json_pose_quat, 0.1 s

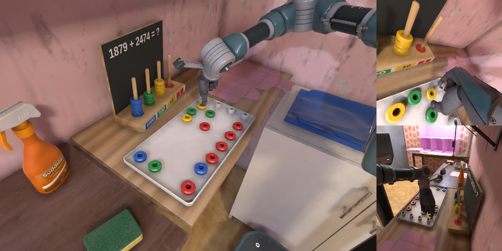R 534 -95 51, -4 -4 -100, 72 -69 0, 28, tips 14 17 124, 15 76 125, 7 44 74, -10 40 66, -22 39 59. Camera 170 425 457, 48 -59 -65, -74 -67 6
{"arm": {"position": [0.534, -0.095, 0.051], "rotation": [0.013, 0.919, 0.393, -0.027], "gripper": 0.028, "thumb": [0.014, 0.017, 0.124], "index": [0.015, 0.076, 0.125], "middle": [0.007, 0.044, 0.074], "ring": [-0.010, 0.040, 0.066], "little": [-0.022, 0.039, 0.059]}}

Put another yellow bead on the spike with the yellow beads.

{"arm": {"position": [0.535, -0.095, 0.047], "rotation": [0.013, 0.917, 0.399, -0.024], "little": [-0.021, 0.039, 0.059]}}
